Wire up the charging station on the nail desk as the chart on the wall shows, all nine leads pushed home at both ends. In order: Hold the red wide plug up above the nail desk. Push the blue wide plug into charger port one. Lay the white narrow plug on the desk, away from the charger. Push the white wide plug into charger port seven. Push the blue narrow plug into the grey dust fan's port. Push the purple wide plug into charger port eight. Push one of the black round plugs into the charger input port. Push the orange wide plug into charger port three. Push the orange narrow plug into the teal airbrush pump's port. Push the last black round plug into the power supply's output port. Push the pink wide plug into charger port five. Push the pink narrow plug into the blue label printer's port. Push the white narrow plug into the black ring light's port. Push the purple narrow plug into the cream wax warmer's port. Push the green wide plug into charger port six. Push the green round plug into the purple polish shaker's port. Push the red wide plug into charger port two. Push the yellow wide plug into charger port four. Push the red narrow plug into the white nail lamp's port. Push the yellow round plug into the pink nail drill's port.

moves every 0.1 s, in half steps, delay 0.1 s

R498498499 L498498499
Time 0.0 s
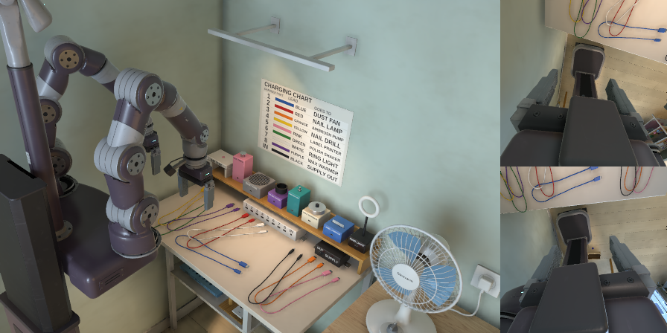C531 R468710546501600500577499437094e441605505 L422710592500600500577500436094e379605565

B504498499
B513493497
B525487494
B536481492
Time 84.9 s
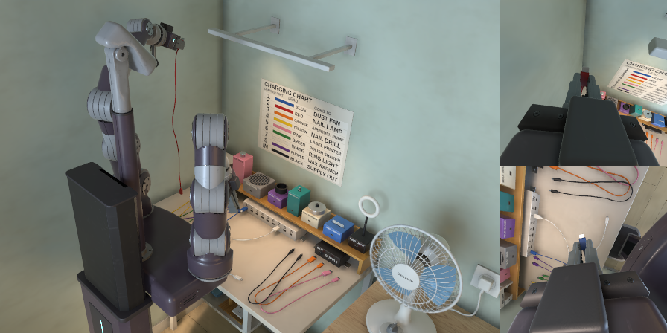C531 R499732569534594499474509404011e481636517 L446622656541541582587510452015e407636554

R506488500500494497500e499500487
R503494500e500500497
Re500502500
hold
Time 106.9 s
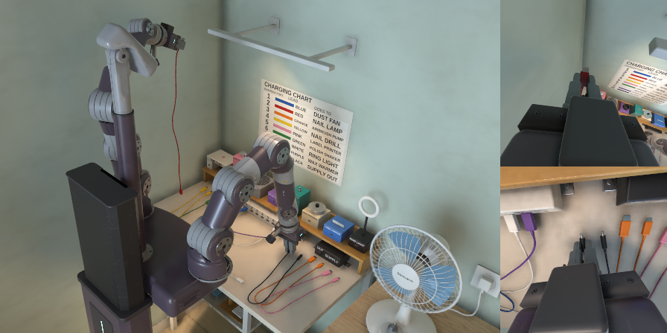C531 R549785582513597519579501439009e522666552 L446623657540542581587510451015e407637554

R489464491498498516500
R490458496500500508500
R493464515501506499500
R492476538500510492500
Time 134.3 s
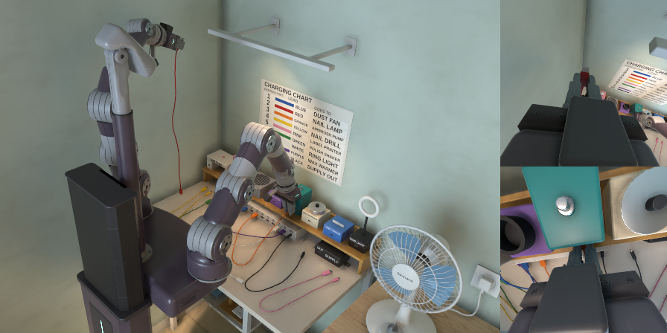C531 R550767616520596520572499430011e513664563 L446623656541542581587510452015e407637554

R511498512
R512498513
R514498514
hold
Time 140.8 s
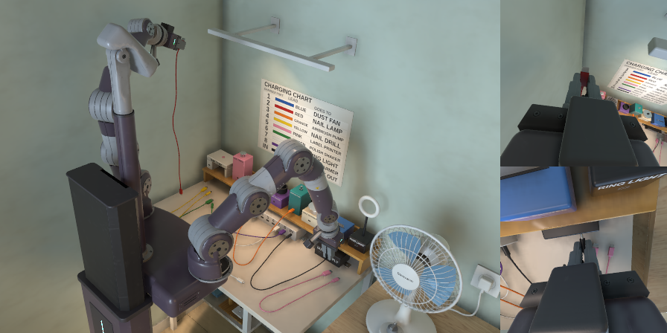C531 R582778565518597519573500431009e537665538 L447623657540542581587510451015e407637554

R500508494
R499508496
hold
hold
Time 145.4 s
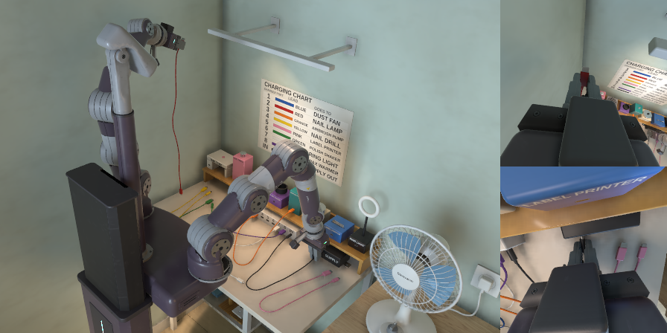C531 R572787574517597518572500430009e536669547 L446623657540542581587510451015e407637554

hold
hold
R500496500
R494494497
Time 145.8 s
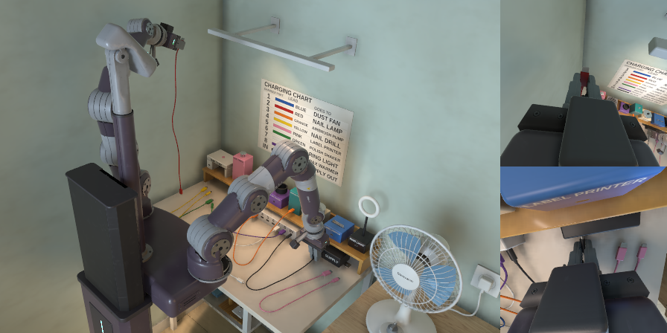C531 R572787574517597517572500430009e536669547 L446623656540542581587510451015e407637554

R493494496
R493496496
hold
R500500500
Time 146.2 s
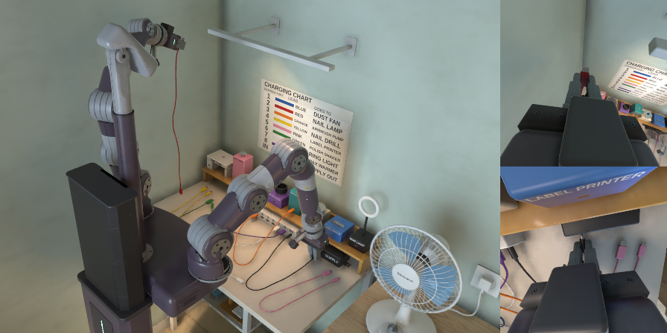C531 R571786574518597518572500430009e535668546 L447623657540542581587510452015e407637554

R506500506
R508498509
R506498506
R506496506
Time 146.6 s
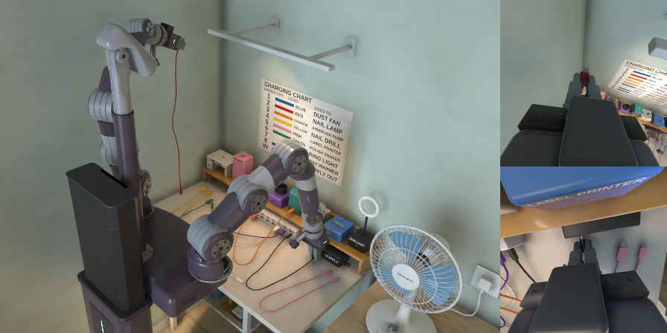C531 R572786575517597518572500430009e535669547 L446623656540542581587510451015e407637554

hold
hold
R500500500
R496504496
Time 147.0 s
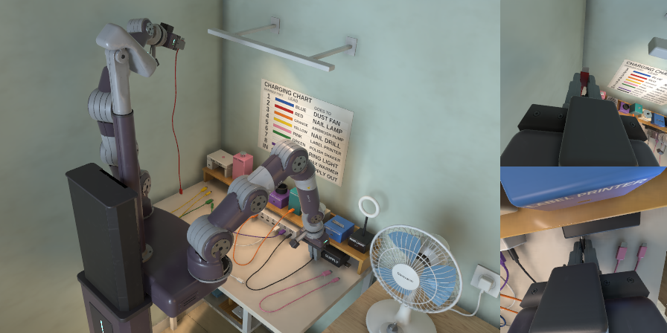C531 R572786575517597517572500430009e535669547 L446623656540542581587510451015e407637554

R494504494
R494500494
hold
R500498500
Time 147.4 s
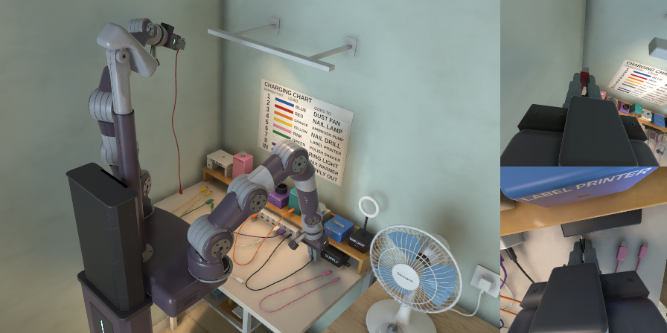C531 R571787574518597518572500430009e535669547 L447623657540542581587510452015e407637554

R506500506
R508500509
R506498506
R506496506
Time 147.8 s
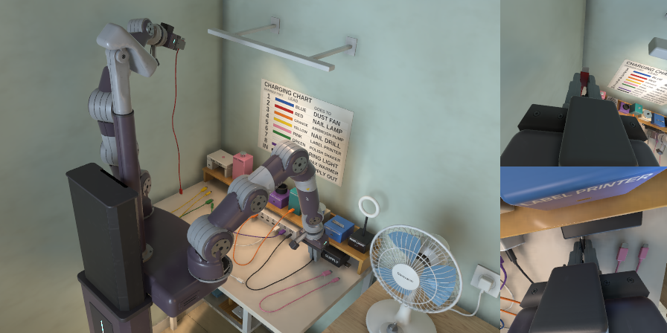C531 R572787575517597518572500430009e536670547 L446623657540542581587510451015e407637554

hold
hold
R499494501
R493492498
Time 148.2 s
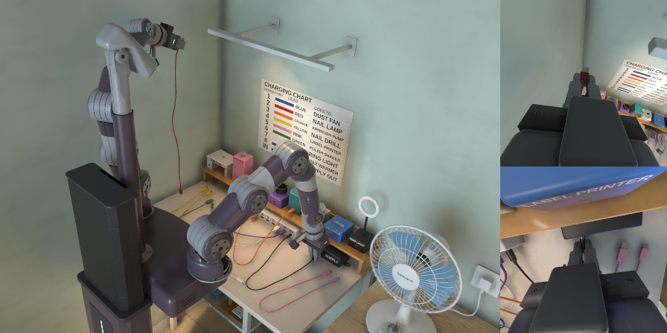C531 R572787575517597517572500430009e536670547 L446623656540542581587510451015e407637554

R492494497
R492498497
hold
R500498500
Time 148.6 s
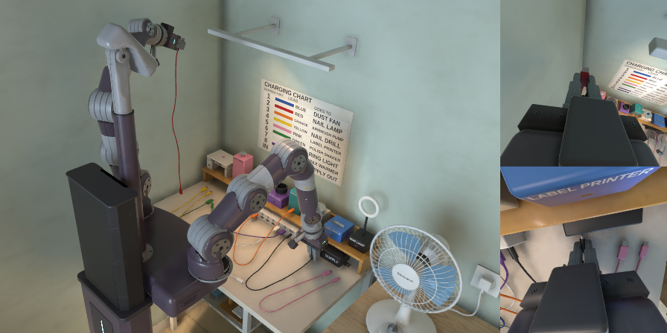C531 R570786575518597518572500430009e535669547 L446623657540542581587510452015e407637554

R506498506
R508498509
R507498507
hold
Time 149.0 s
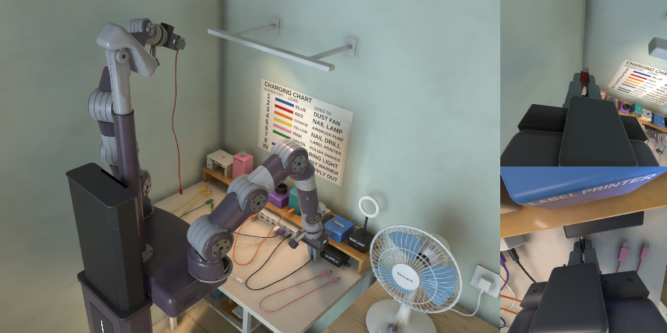C531 R571787575517597518572500430009e535669547 L446623657540542581587510451015e407637554

hold
hold
R504496496
R505496487
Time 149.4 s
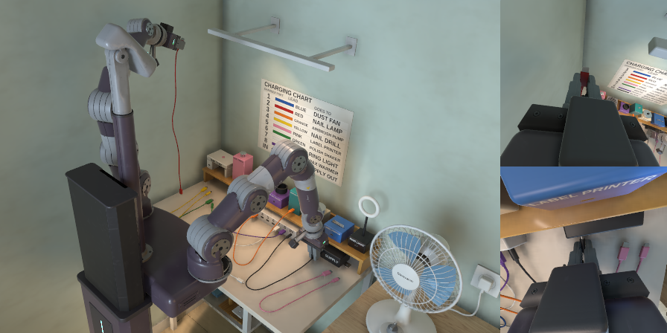C531 R571787575517597517572500430009e535669547 L446623656540542581587510451015e407637554

R500498486
hold
hold
R499498501
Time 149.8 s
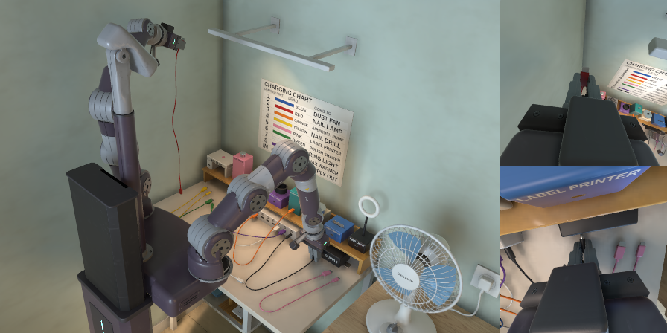C531 R572786573518597518572500430009e536669546 L447623657540542581587510452015e407637554

R504498507
R508498509
R506498506
hold
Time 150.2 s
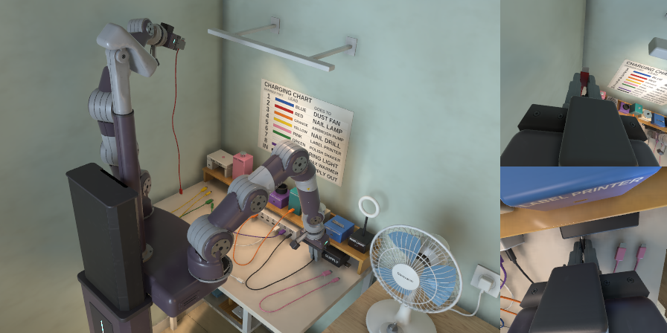C531 R572787574517597518572500430009e536669546 L446623657540542581587510451015e407637554

hold
hold
R503502500
R500508497
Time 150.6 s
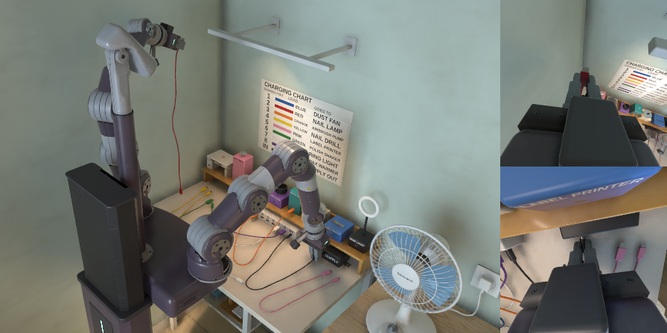C531 R572787574517597518572500430009e536669547 L446623656540542581587510451015e407637554

R499506496
hold
hold
hold
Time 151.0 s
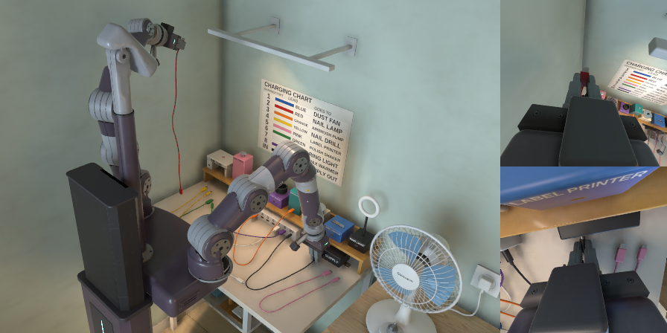C531 R572788574518597518572500430009e536670546 L447623657540542581587510452015e407637554

hold
hold
R492490497
R485482495
R486484497
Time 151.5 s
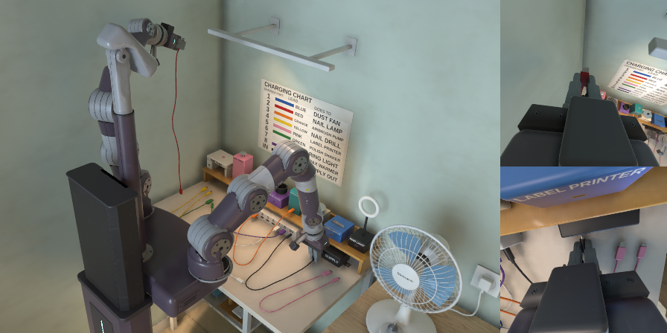C531 R571787574518597518572500430009e536669546 L447623657540542581587511452015e407637554

R496490501
R503496506
R507498507
R508498509
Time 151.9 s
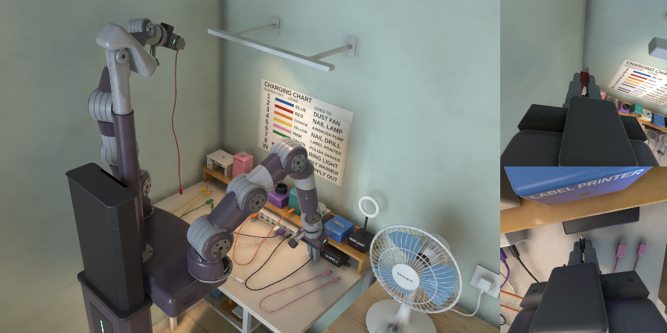C531 R571785574518597518572500430009e534668546 L446623657540542581587510451015e407637554

R508498509501500499500
hold
hold
hold
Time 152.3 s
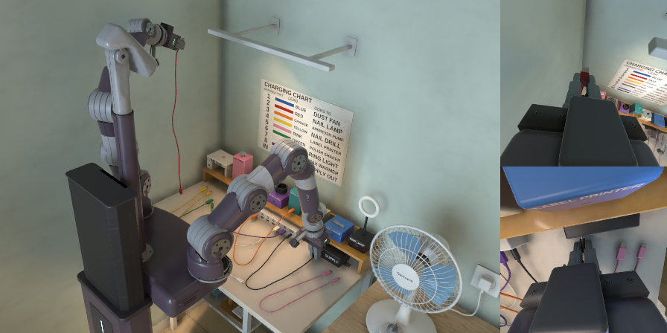C531 R572785575518597518572500430009e535668547 L446623656540542581587510451015e407637554

R507498507
R510498510
R512498513
R512498513
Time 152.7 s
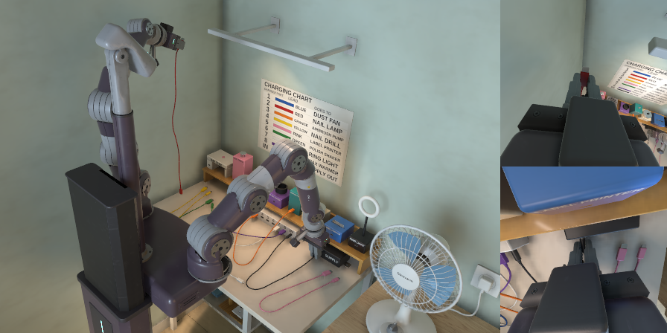C531 R572785576517597518572500430009e535669547 L446622656541542581587510451015e407637554

R512498513
hold
R508498509
R503498503
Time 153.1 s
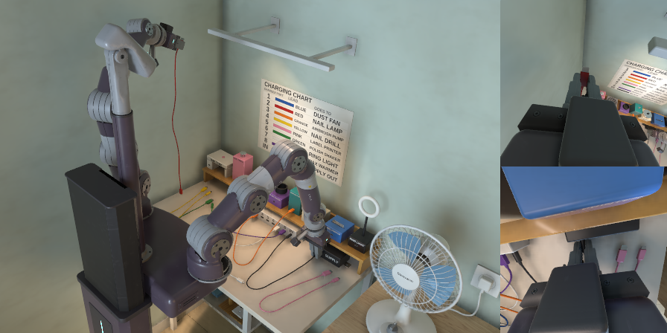C531 R573785576517597518571500430009e535669547 L446622656541542581587510451015e407637554

R500498500
hold
hold
R500498500500500500510
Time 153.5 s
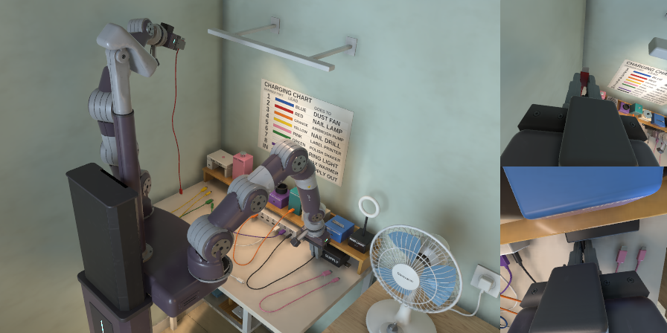C531 R573785576518597518572500430009e535669547 L446623657540542581587510452015e407637554

R500498500500500500505
R499496499
R494480497
R492462494
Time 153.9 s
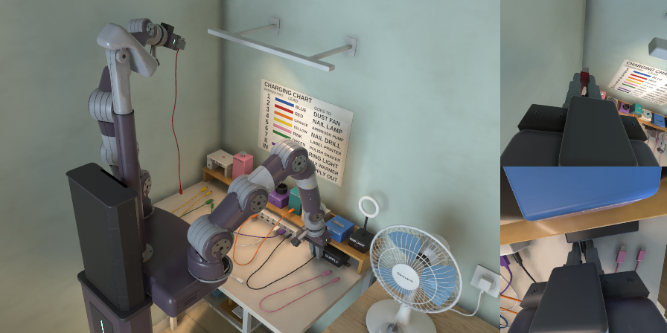C531 R573785576518597518572500430014e535669547 L447623657540542581587510452015e407637554

R490454490501502499500
R493456481500506500500
R500472459500516500500
R507490435499524501512
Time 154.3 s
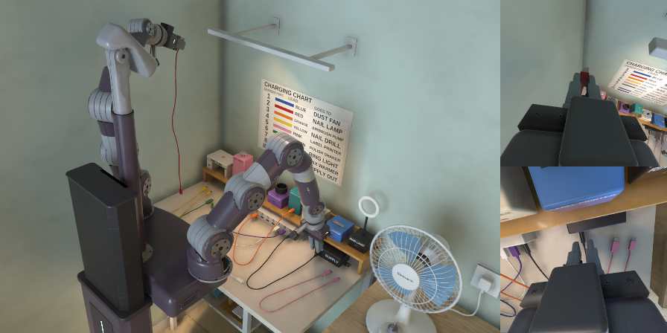C531 R572776573519597518569500428014e531662544 L446623657540542581587510452015e407637554

R516502424499526501500
R522510427500524500500
R521512447500518500500
R518510466499512499500
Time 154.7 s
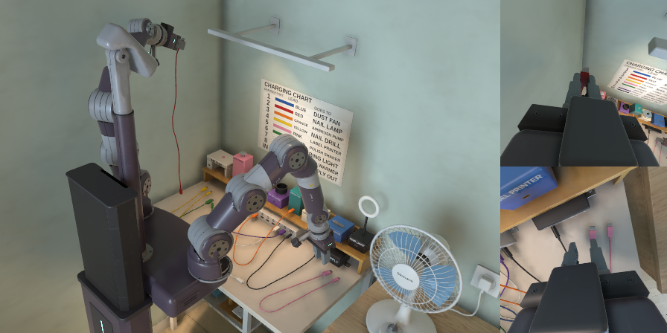C531 R575776558521597514555500416026e533660536 L447623656541542581587510451015e407637554

R509506483
hold
hold
hold
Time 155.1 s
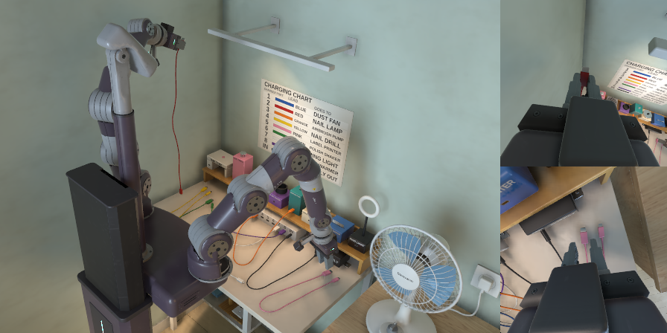C531 R577778556522597513552499414026e535661535 L447623657540542581587510452015e407637554

hold
hold
hold
R500514500500504500500
R501532499500506500500
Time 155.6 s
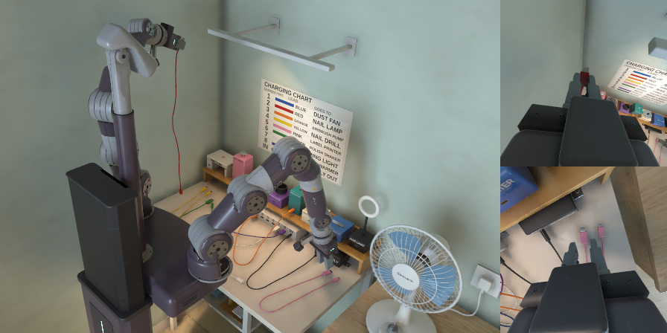C531 R577778556523597513552499414026e535661535 L446623657540542581587510452015e407637554

R501540499500506500500
R501536499500506500500
R501526501500504500500
R501518501
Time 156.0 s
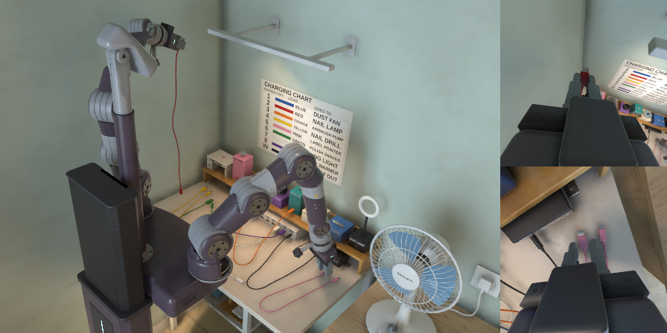C531 R578786555523597512548499412026e539667537 L447623657540542581587510451015e407637554

R501510501
R500508500
hold
R500502500
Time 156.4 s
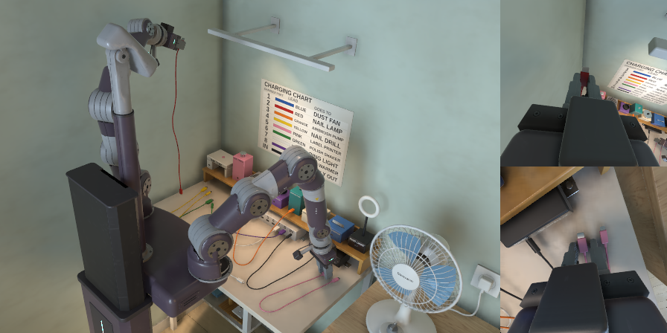C531 R578789556522597511547499412026e541669538 L446623657540542581587510452015e407637554

hold
R500502500500500500474
hold
hold
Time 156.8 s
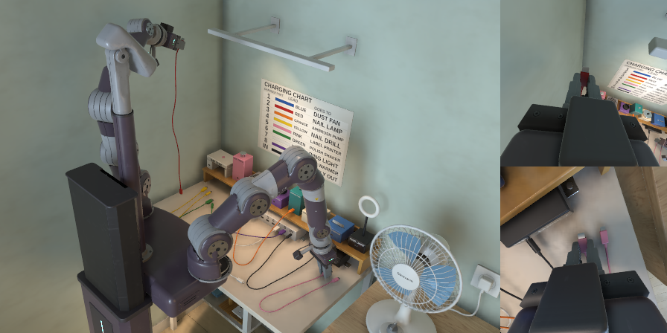C531 R578789556522597511547499412015e541670538 L446623657540542581587510452015e407637554

hold
hold
hold
R494480497
R489456494501500499500
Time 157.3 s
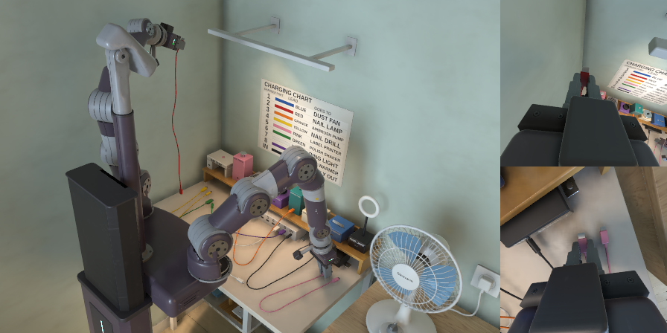C531 R578789556522597511547500412015e541670538 L446623657540542581587510452015e407637554

R486436491
R483428488500498500500
R483414485499496501500
R480408488499496501500
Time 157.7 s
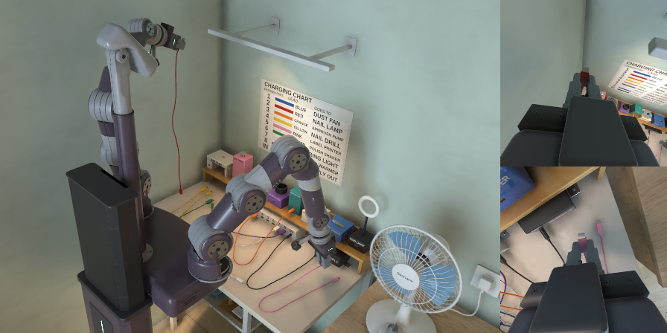C531 R575775554523597512548500412015e534660534 L446623657540542581587511452015e407637554

R470420506500496503500
R457442530501494501500
R446468557500492500500
R437490576499490501500
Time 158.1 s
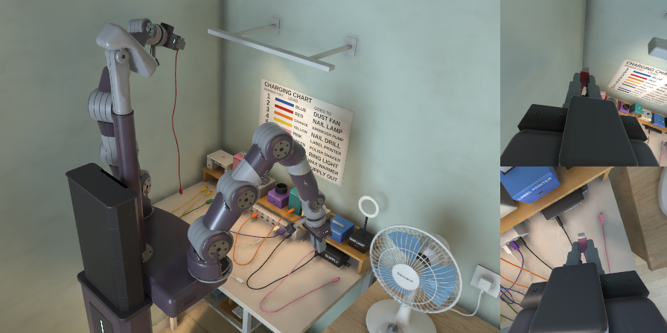C531 R568760557523596513551500414015e521648530 L446623656540542582587511452015e407637554

R434500585500490503500
R433502586501490501500
R430502586501490501500
R430502586501490501500
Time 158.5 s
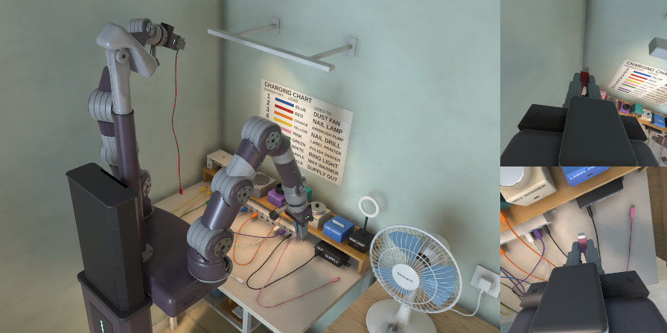C531 R555760575522597513557499418015e514647539 L446623657540542581587511452015e407637554

R430502586501490501500
R431504585503490503500
R431504585503490503500
R431504585501490501500
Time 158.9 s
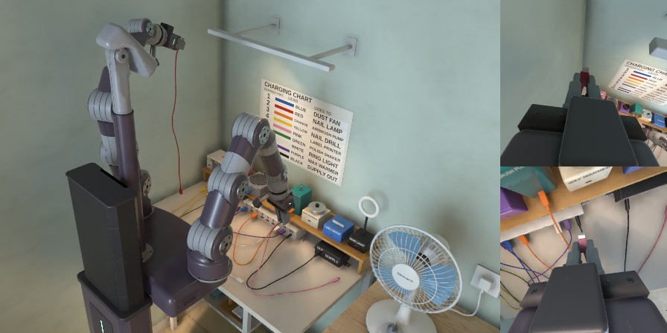C531 R540760594520597515563499422015e507649548 L446623657540542581587510452015e407637554

R432504582501490501500
R434508582501490501500
R446530568501490501500
R459552550501490501500
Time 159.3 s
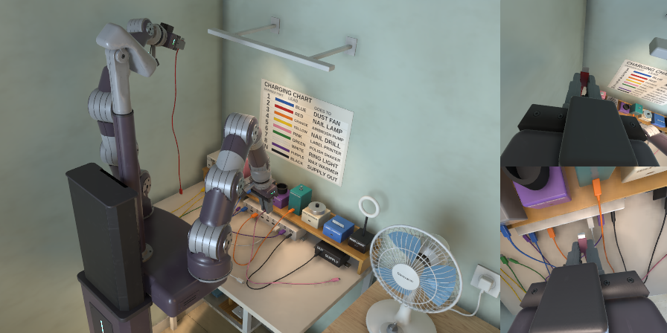C531 R527762611519597516568499427015e500654558 L446623657540542581587510452015e407637554

R477566528
R491570508503496500500
R499556499503496500500
R499536499
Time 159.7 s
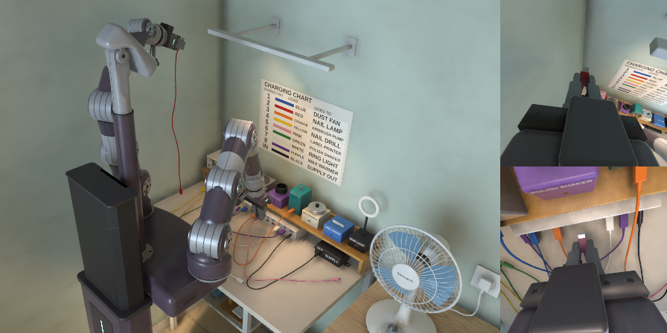C531 R523776616518597517571499430015e500663568 L446623657540542581587510451015e407637554

R497518497
hold
R500498497
hold
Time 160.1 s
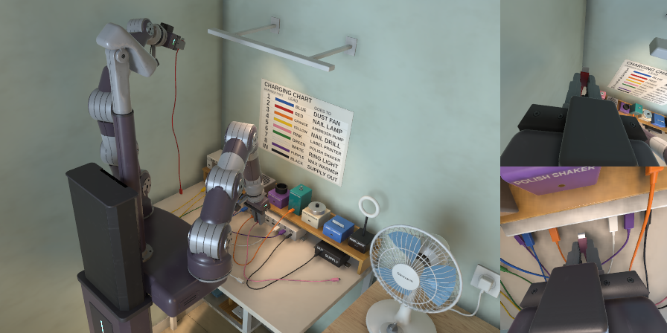C531 R522780616518597518572500430015e500666570 L446623657540542581587510452015e407637554

hold
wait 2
R504512502
R510524504
R510520504
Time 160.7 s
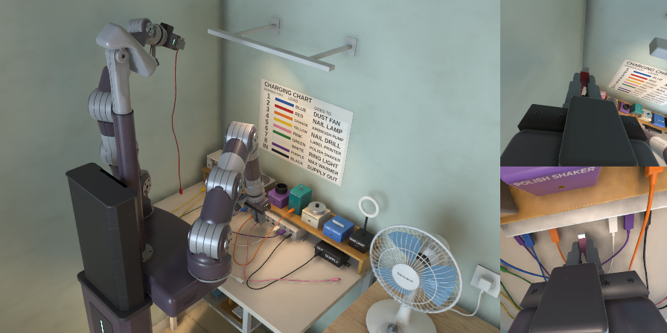C531 R523781617517597518572500430015e501667570 L446623657540542581587510452015e407637554

R507512504
R506504506
R506500506
R507498504
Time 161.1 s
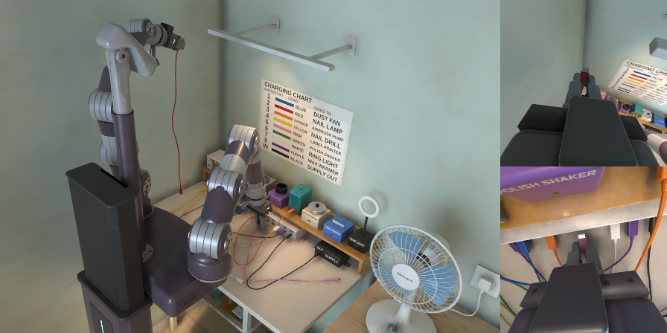C531 R525784618517597518572500430015e502670572 L446623657540542581587510451015e407637554

R507498504
R508498506
R508498509
hold
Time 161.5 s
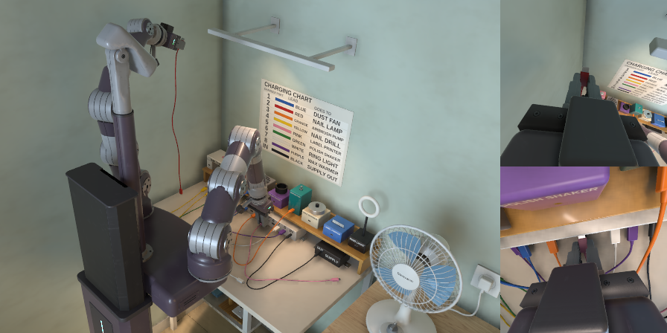C531 R526784619517597517572500430015e503671573 L446623657540542581587510451015e407637554

R504498504501500499500
hold
hold
R508498509
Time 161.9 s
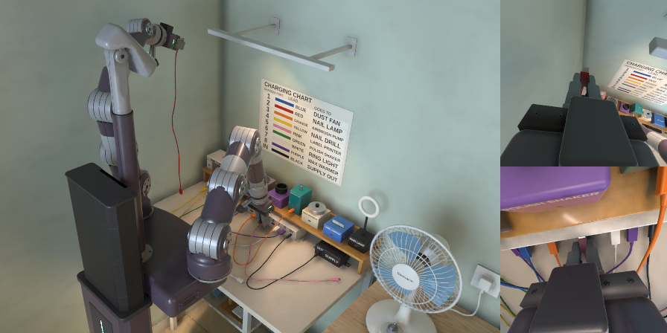C531 R526784620517597517572499430015e503672573 L446623657540542581587510452015e407637554

R511500512
R512500513
R515500516
hold
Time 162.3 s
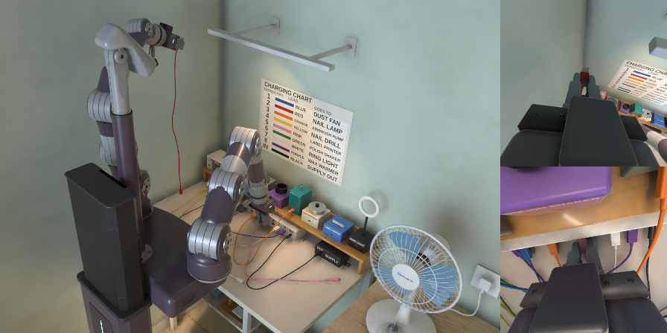C531 R527784620517597517572499430015e504672573 L446622656541541581587510452015e407637554

hold
R506500503
R501500501
R500500500
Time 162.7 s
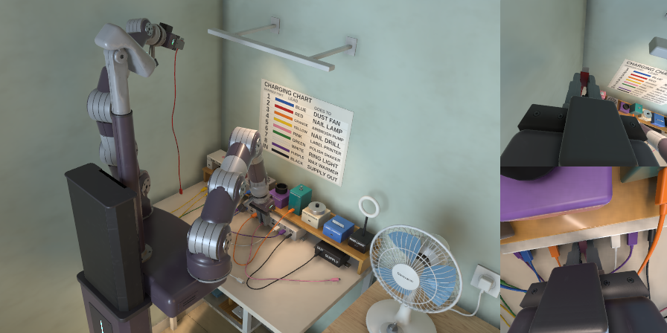C531 R527784621517597517572499430015e504673573 L446623656541542581587510452015e407637554

hold
hold
hold
R501500499500500500510
R501500499500500500504
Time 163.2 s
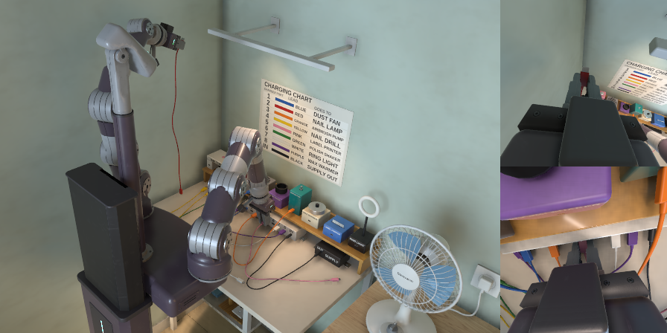C531 R527784621518597517572500430015e504672573 L446623657540542581587510451015e407637554

hold
hold
R497486497
R493468493
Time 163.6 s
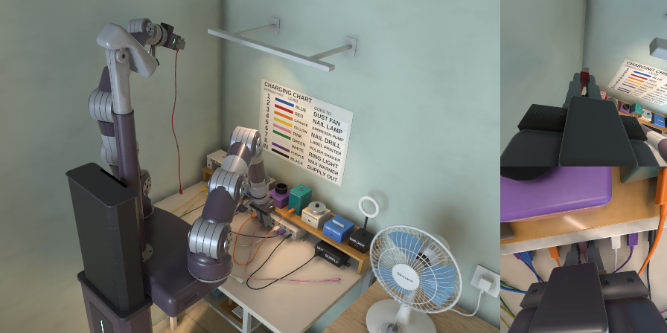C531 R528785621518597517572499430019e504672573 L446623657540542581587510452015e407637554

R490452490
R489440488
R490426484500502500503
R492414477500504500500
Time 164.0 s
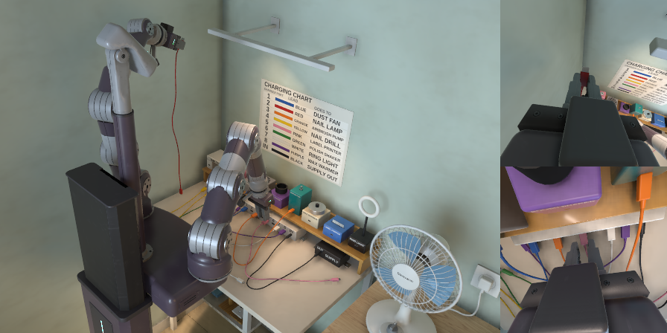C531 R526775619518597518571500430019e501665569 L446623657540542581587510452015e407637554

R507422461500506500500
R531450440499506501500
R554474426499508501500
R567492417499508499500
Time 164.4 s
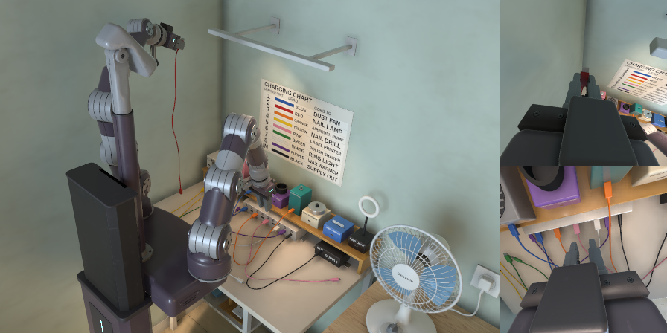C531 R528760611519597518569500428022e500654558 L446623657541542581587510451015e407637554

R571500413499508499500
R574502413499510499500
R574502413499510499500
R573502411499508499500
